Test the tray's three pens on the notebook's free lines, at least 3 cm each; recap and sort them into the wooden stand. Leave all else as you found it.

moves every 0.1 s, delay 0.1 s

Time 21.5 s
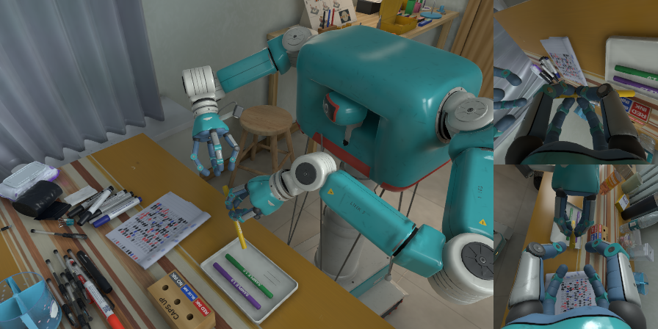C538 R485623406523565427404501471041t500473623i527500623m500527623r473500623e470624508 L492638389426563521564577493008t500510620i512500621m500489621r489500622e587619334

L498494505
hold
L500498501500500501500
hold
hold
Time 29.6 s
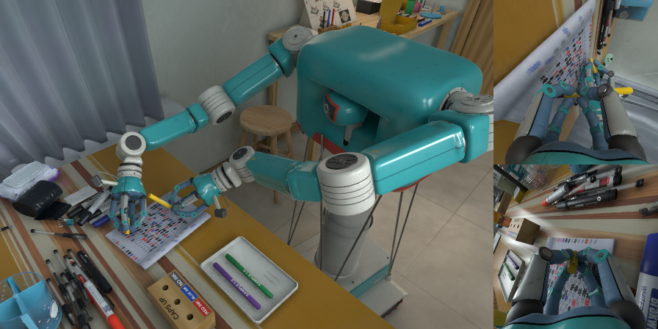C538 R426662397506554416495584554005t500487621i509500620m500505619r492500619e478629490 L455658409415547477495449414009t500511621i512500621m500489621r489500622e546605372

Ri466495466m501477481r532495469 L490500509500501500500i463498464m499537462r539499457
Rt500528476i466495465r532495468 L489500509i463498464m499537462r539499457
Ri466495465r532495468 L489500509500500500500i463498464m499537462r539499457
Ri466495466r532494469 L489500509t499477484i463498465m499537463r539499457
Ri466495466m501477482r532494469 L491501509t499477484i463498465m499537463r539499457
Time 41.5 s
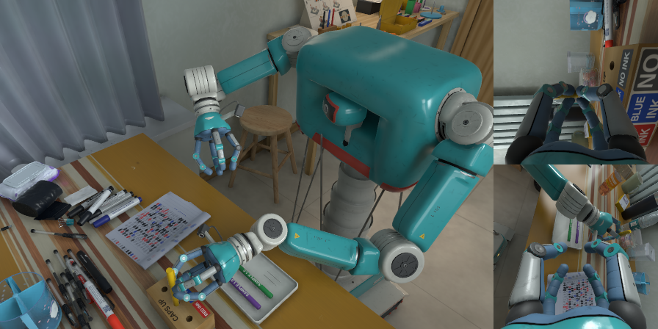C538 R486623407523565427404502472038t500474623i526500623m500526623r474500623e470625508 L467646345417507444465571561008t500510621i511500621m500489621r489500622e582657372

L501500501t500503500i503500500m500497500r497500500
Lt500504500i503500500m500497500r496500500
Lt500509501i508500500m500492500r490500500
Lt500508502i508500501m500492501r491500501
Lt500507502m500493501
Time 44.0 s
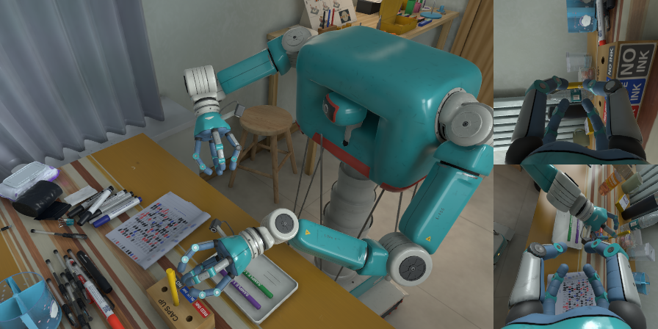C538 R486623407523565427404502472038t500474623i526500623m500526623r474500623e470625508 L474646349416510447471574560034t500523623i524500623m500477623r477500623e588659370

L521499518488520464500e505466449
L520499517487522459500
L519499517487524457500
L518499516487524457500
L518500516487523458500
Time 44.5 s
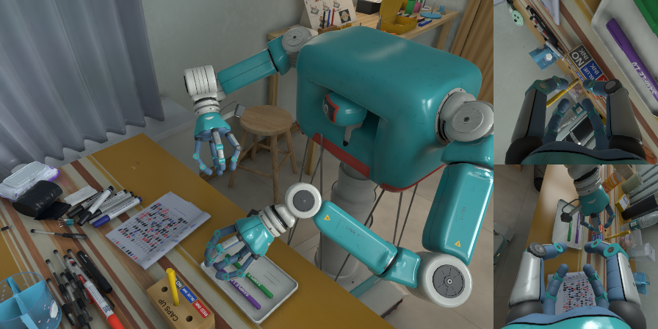C538 R486623407523565427404502472038t500474623i526500623m500526623r474500623e470625508 L485647358423556470544581540034t500523623i524500623m500477623r477500623e588641346

L518501516487522460500
L518504516489519466500
L516506515492515472500
L511506510495510481500
L507504506497505490500
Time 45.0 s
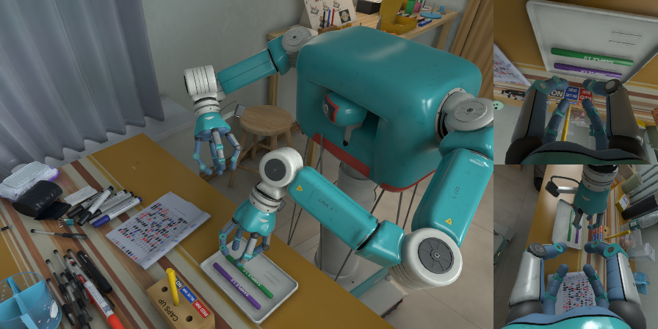C538 R486623407523565427404502472038t500474623i526500623m500526623r474500623e470625508 L496650367465590476593536499034t500523623i524500623m500477623r477500623e574623343

L504502503498502496500
L502500502
L501499501500500500500
hold
hold
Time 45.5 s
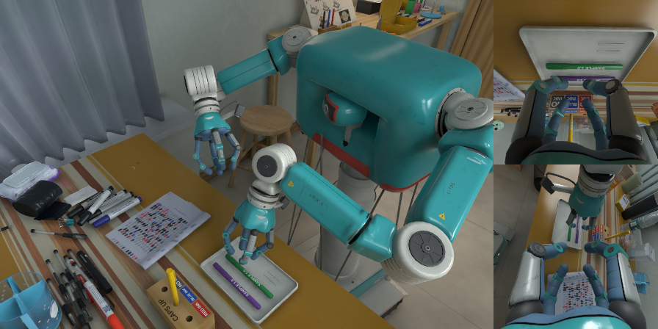C538 R486623407523565427404502472038t500474623i526500623m500526623r474500623e470625508 L498652368472593474596527493034t500523623i524500623m500477623r477500623e572621344

L500504501504500496500
L500510500509501490500
L499518500514501485500e492496505
L499523500517501482500e490492505
L499522500514501486500
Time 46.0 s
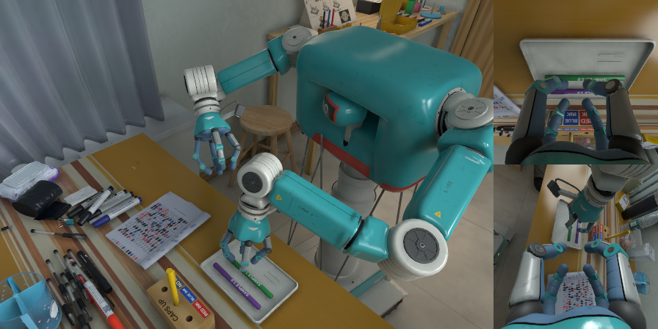C538 R486623407523565427404502472038t500474623i526500623m500526623r474500623e470625508 L498658369489599489599511495034t500523623i524500623m500477623r477500623e570621346

L500518501508501492500t500496500i496500500m500504500r504500500
L501512501503500496500i495500500m500505500r505500500
L501506501t500495500i495500500m500505500r505500500
L500502500t500495500i495500500m500505500r505500500
L501500500t500496500i495500500m500505500r505500500
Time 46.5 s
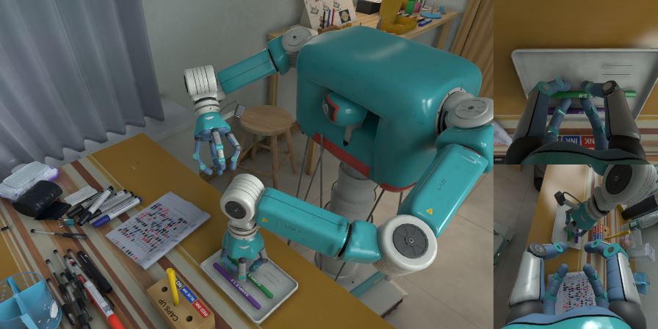C538 R486623407523565427404502472038t500474623i526500623m500526623r474500623e470625508 L498666369501600500600499495026t500520623i520500623m500480623r481500623e567621349

L501499500t500496500i495500500m500505500r505500500
Lt500495500i495500500m500505500r505500500
Lt500499500i499500500m500506500r500500499
Lt500488493i482500489m500518489r518500489
Lt500477484i466500474m500533474r534500474
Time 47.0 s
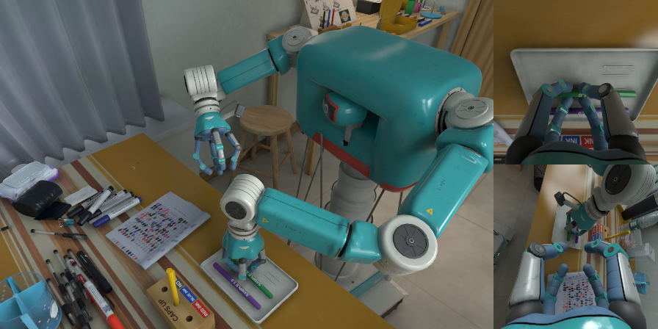C538 R486623407523565427404502472038t500474623i526500623m500526623r474500623e470625508 L498666369500600500600500495017t500515624i516500624m500485624r484500624e567622349

L501495501t500469474i459500459m500540458r541500461
L501489501500500501500t500471477i461500462m500538462r537500465
L500481502501500503500t500474479r537500463
L500474504501501506500
L499470510502502513500
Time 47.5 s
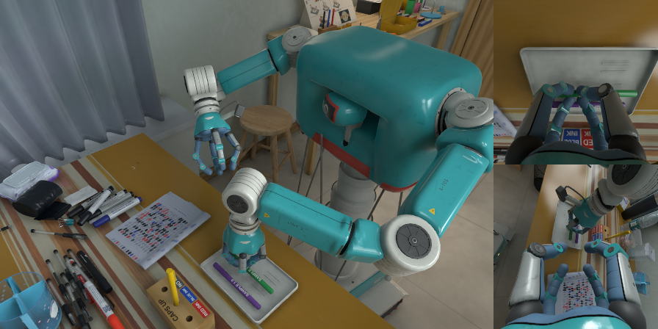C538 R486623407523565427404502472038t500474623i526500623m500526623r474500623e470625508 L498661369497600501600503495009t500511620i512500622m500489622r489500621e567620348

L498469516504503521500
L496471522507504529500
L495473525508505534500
L495475527508505536500
L494475528507504536500
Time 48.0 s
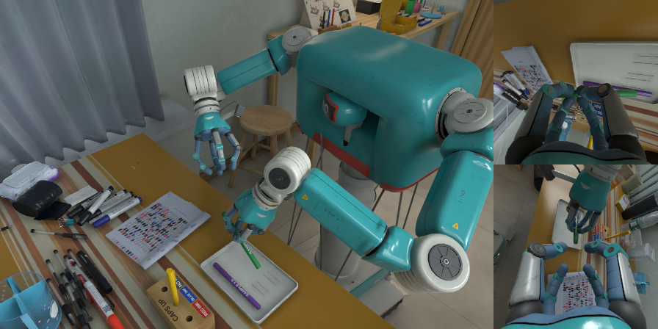C538 R486623407523565427404502471038t500474623i526500623m500526623r474500623e470625508 L494646380451586513586550491009t500511620i512500622m500489622r489500621e578625342

L494477525506504530500
L495480522505504523500
L497486515503502514500
L498492509502501507500
L499495505
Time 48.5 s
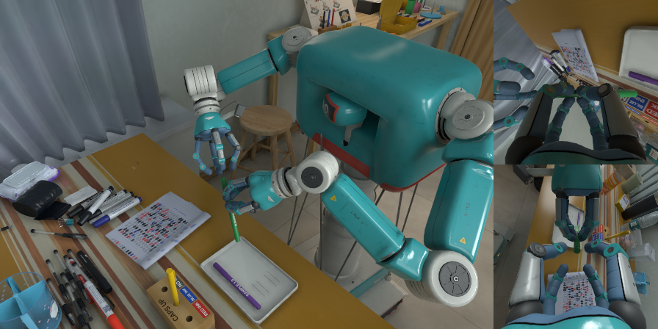C538 R486623407523565427404502472038t500474623i526500623m500526623r474500623e470625508 L491635391421556523556582493008t500511620i512500622m500489622r489500621e587637344

L500498502500500501500
hold
Lt500475480m500537462
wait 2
R501500498t500503499i496500499m500497499r504500499
R502502495t500512495i483500493m500483493r517500493
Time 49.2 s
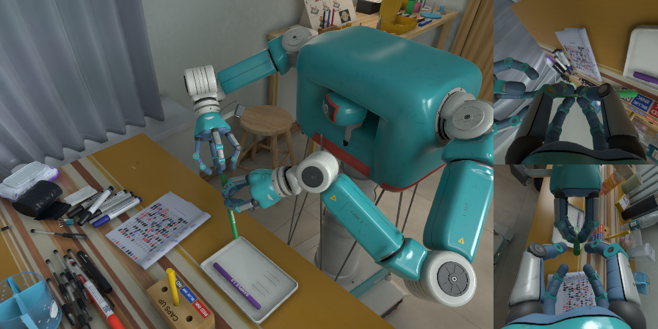C538 R486623407523565427404502472038t500474623i526500623m500526623r474500623e470625508 L490635392420555524555583494009t500511620i512500622m500489622r489500621e587638345

R503505492t500503499i496500499m500496499r505500499
R503507489501499500500t500510496i485500494m500485494r515500494
R504508488t500497503i504500504m500504504r496500504
R504508489500500501500t500506502i496500503m500496503r505500503
R504506492t500506503i496500504m500496504r503500504
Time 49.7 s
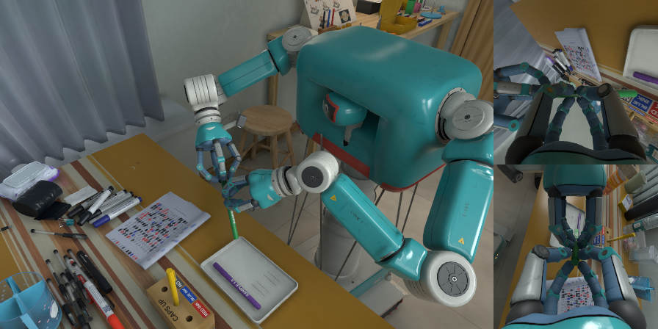C538 R487627401524565428404502471020t500482621i515500621m500515620r486500621e472626504 L490635392420555524555583494009t500511620i512500622m500489622r489500621e587638345

R503503495t500509501i498500501m500498501r503500501
R502501498t500504500i495500500m500495500r504500500
Rt500505497i491500495m500492496r509500495
Rt500512491i479500487m500480488r520500487
Rt500518488i472500480m500474481r527500480
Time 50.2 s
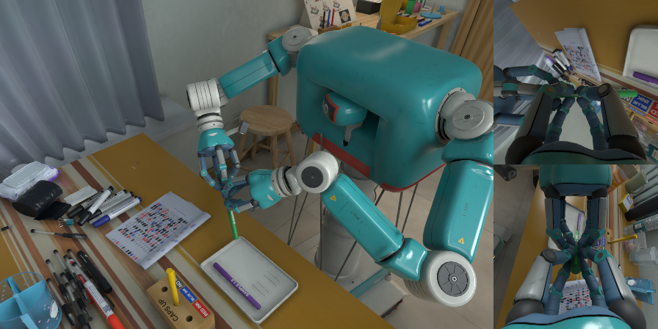C538 R488629399523565428404502471008t500489623i512500623m500511623r490500623e472627502 L490635392420555524555583494009t500511620i512500622m500489622r489500621e587638345

Rt500516489i475500482m500477484r524500483
Rt500521485i469500475m500473478r528500477
Rt500523483i467500472m500472476r529500475
R500497501 L501499500
R500496502i466500471r530500475 L501500499
R499494505t500524482i466500470m500471476 L502502496t500476481m500538461
R498492507t500526480i464499466m501469472r532499471 L503505493
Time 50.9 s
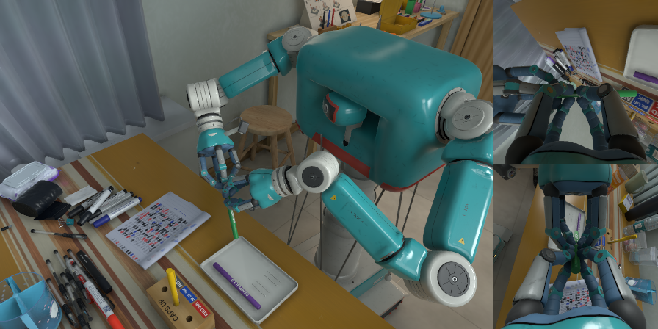C538 R488629399523565428404502471005t500489622i511500622m500508621r492500621e472627502 L491635392420554524555583494009t500511620i512500622m500489622r489500621e587638344

R496489511m501469473r532499471 L504510488
R496489512500501499500t500525481i464499468m501471475r530499473 L504508490499500500500
R490493512501504495500i464499468m501471475r530499473 L502508491495502500500
R480497510501508491500i464499468m501471475r530499474 L500507494488505500500
R466507508502514483500i464499468m501471476r530499474 L496505500479509501500
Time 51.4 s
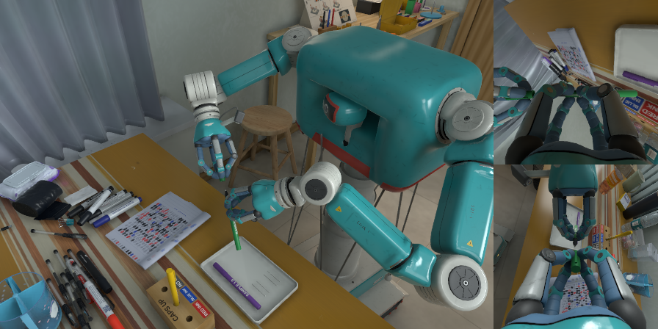C538 R485625404523565427404505474005t500489622i511500622m500507620r493500621e471626506 L492639387420556523555583490009t500511620i512500622m500489622r489500621e592639343

R455515505503521476500i464499468m501471476r530499474 L492502505471512501500
R447520503503525472500i464499467m502472476r530498474 L489501508465515501500
R445523501503527470500i464498467m502472475r530498474 L487501511461516501500
R448526498503527470500t501525481i464498467m502472476r530498474 L481503516459517501500
R453528495503527470500t501525481i464498467m502472476r530498474 L474505521457518501500
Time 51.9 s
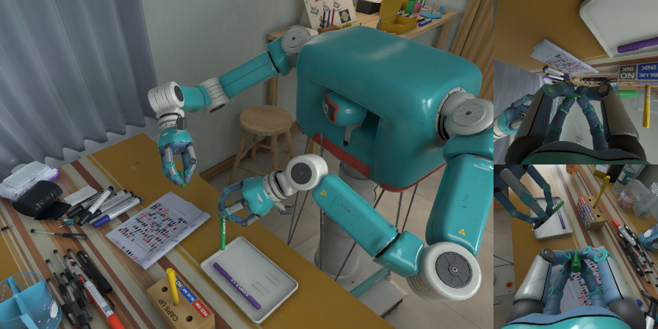C538 R463632407522559422410542507005t500489622i511500622m500507621r493500621e473631510 L488642389423562510546567442008t500511620i512500622m500489622r489500621e582628341

R457529491503526471500t501525480i464498467m502472476r530498474 L467508526455519501500
R462530487503525472500t501525480i464498467m502472476r530498474 L462511530453520502500
R465530486504524473500t501525480i464498466m502472476r530498474 L461512531454520502500
R468530486504523475500t501525480i463498466m502471476r530498474 L463512529457518501500
R474526489503519481500t501526479i463498464m502471475r530498473 L470512523465514501500
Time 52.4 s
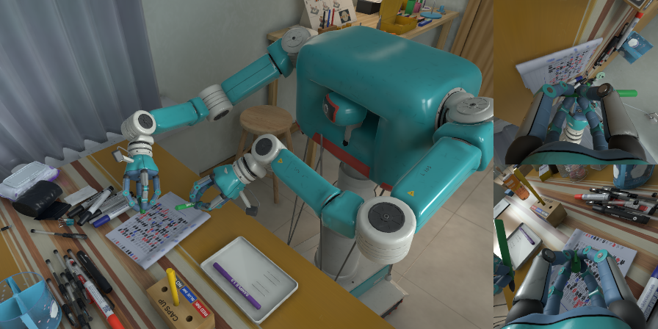C538 R436650401513553416465582546005t500489622i511500622m500507620r493500621e476632500 L468648403419557484511488401008t500511620i512500622m500489622r489500621e558615355

R482523493502514486500t501526479i463498464m503471475r531498473 L479513517475511501500
R491518497501508493500t501526479i462498464m503471475r530497473 L489512510486506501500
R497512499500503498500t501526479i462498463m503471475r530497473 L497511504495502500500
R499508500t501526479i463498463m503471475r530497473 L501508501499501500500
R501504500t501526479i463498463m503471475r530497473 L501504500t500476482i462499461m501538460r537499463
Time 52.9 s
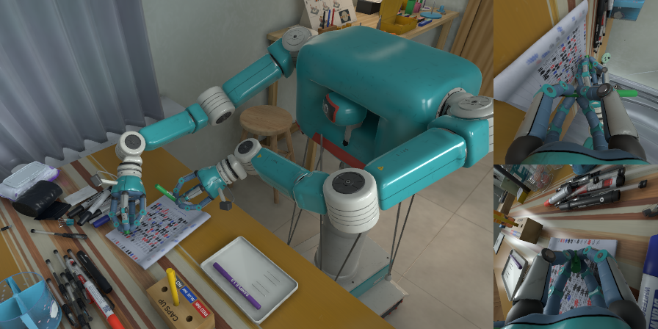C538 R427661397507553415496585553004t500489622i511500622m500507620r493500621e478629490 L458654410415547477496449414008t500511620i512500622m500489622r489500621e549612368

Rt501526479i462498463m503472475r530497473
Rt501526479i463498464m503472476r530497474
Rt501527479i462498463m503472476r530497474
Rt501527479i462497462m503472476r530497474 L500499500
Rt501527478i462497462m503472476r530497474
Rt501527478i463497463m503472476r530497474 L501500500
Rt501527478i463497463m503472476r530497474 L502501499
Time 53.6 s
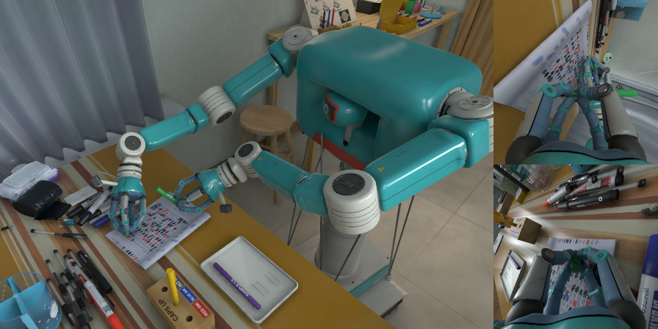C538 R427662397507553415496585553004t500489622i511500622m500507620r493500621e478629489 L458656410415547477495449414008t500511620i512500622m500489622r489500621e549613368

Rt501527478i462497463m503473477r530496475 L502502499
Rt501527479i462497463m504473477r530496475 L502502499
Rt501527478i462497463m504473477r530496475 L501502499
Rt501527478i462497463m504473477r529496475 L501502499
Rt501527478i462497463m504473477r529496475 L500503500
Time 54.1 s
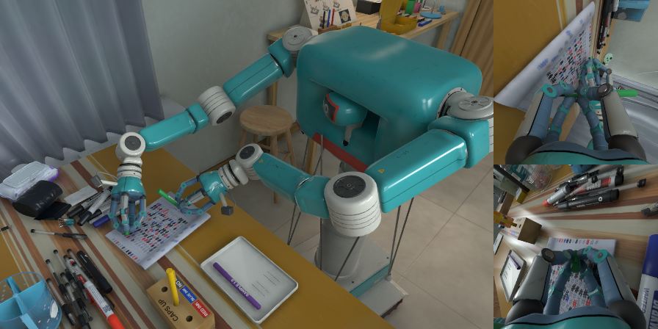C538 R427662397507553415496585553004t500489622i511500622m500507620r493500621e478629489 L459657410415547477495449414008t500511620i512500622m500489622r489500621e550614368

Rt501527478i462497463m504473478r529496475 L500502501
Rt501527478i462497463m504473478r529496475 L500502501t500477483i462499462m501538460r537499463
Rt501527478i462497463m504473478r529496476 L501503500
R500499500500500500500t501527478i462497463m504473478r529496476 L500499500
Rt501527478i462497462m504473478r529496476 L500498500
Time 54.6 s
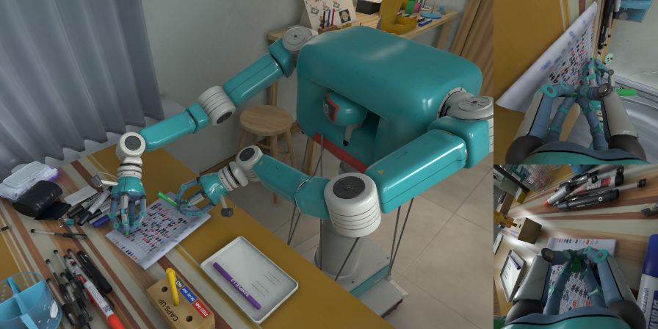C538 R427662397507553415496585553004t500489622i511500622m500507621r493500621e478629489 L459659410415547477495449414008t500511620i512500621m500489621r489500621e550615368

Rt501527478i462497462m504473478r529495476
Rt501527478i462496462m504473478r529495476
Rt501527478i462496462m504473478r528495476
Rt501527478i462496462m505474478r528495476
Rt501527478i462496462m505474479r528495477
R501502501t501527478i462496462m505474479r528495477 L501500501
R501503501t501527478i462496462m505474479r528495477 L500500502
R501504501t502527478i462496462m505474479r528495477 L497500503
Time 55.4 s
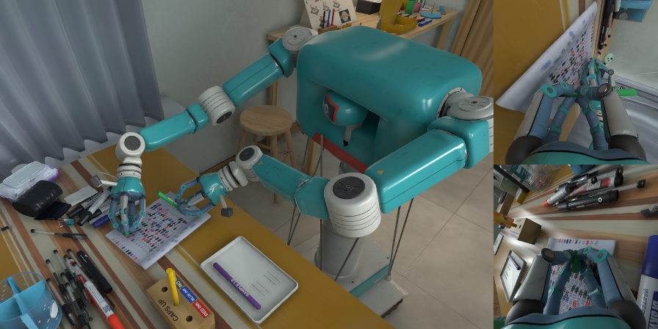C538 R426662397507553415496585553004t500489622i511500622m500507621r493500621e478628489 L459658410415547477495449414008t500511620i512500621m500489621r489500621e550615368

Rt502527478i462496462m505475480r528495478 L494500506
Rt502527478i462496462m505475480r527495478 L491500508
Rt502527478i462496462m505475480r527495478 L490500509
Rt502527478i462496462m505475480r527494478 L490500509
Rt502527478i462496462m505475480r527494478 L489500509
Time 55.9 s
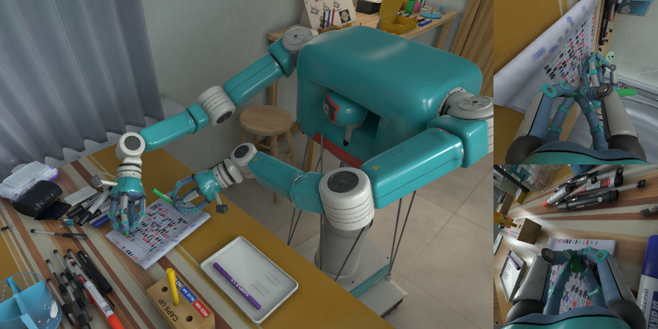C538 R426662397507553415496585553004t500489622i511500622m500507621r493500621e478628489 L455659413415547477495449414008t500511620i512500621m500489621r489500622e548615372

Rt502527478i462496462m505475481r527494479 L489500509
Rt502527478i462496462m505476481r527494479 L489500509
Rt502527478i462496462m506476481r527494479 L491500508
Rt502527478i462496462m506476481r527494479 L493500506i462499462m501538460r537499463
Rt502527478i463496462m506476481r527494479 Li462499462m501538460r537499463
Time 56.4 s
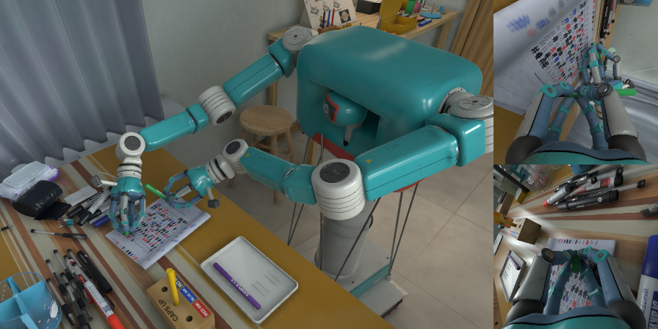C538 R426662397507553415496585553004t500489622i511500622m500507621r493500621e478628489 L450659417415547477495449414008t500511620i512500621m500489621r489500622e545615379

Rt502527478i463496462m506476481r526494479 Lt500477484i462499462m501538460r537499463
Rt502527478i463495462m506476482r526494479 Li462499462m501538460r537499462
Rt502527478i463495462m506476482r526494479 Li462499462m501538460r537499462
R501503501t502527477i463495461m506476481r526493479
R501500501t502527478i463495462m506476482r526493480 L499497501
R502496501500499501500t502527478i463495462m506476482r526493480 L501493500502499500500i462499462m501538460r537499462
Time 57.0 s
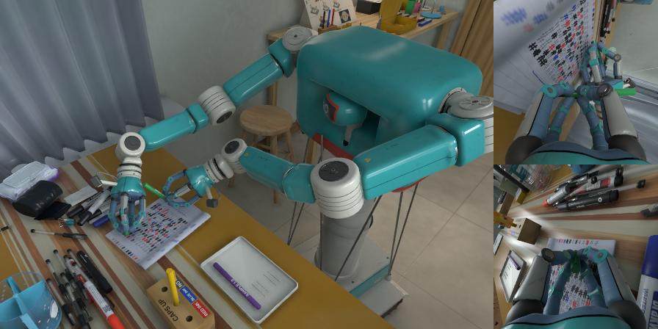C538 R426662397507553415496585553004t500489621i511500622m500507621r493500621e478628489 L450659418415547477495449414008t500511621i512500621m500489621r489500622e545615380

R506487502499497504500t502527478i462495461m506475481r527493479 L507486495507497501500i462499462m501538460r537499463
R511478504499493508500t502527477i462495461m506475481r527493479 L515481489513494501500i462499462m501538460r537499462
R520473508498487514500t502527478i462495461m506475481r527493479 L528480479523489500500i462499462m501538460r537499462
R527470511498482520500t502527478i462495461m506475481r527493479 L538480471533485499500i462499462m501538460r537499462
R532470513498479524500t502527478i462495461m506475481r527493479 L546481465540482499500i462499462m501538460r537499462e537515449
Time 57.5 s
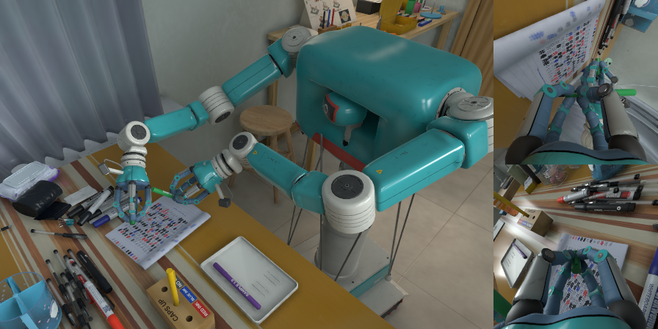C538 R433653399510553416475583549005t500490621i511500622m500508621r492500621e477631496 L458651411418553480506475403008t500511621i512500621m500489621r489500621e549615370

R535469512497477525500t502527478i462495461m506475481r527493479 L549482464544481499500i462499462m501538460r537499462
R538470511496476526500t502527478i462495461m507475481r527493479 L547484465544481499500i462499462m501538460r537499462
R542470510497475528500t502527478i462495461m507475481r527493479 L543486468543481499500i462499462m501538459r537499462
R548471507497474529500t502527478i462495461m507475481r527493479 L535489474542481499500i462499462m501538459r537499462
R552471504497473530500t502527478i462495461m507475481r526493479 L526492481541482499500i462499462m501538459r537499462
